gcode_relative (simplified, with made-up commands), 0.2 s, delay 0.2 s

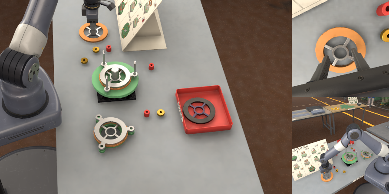R 460 356 833, 1 0 -100, -39 -92 0, 52. Base. Camera -95 -1137 2277, 31 56 -77, 90 -44 5

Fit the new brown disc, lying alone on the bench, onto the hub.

G91 G1 X-0.2 Y0.3 Z-2.8
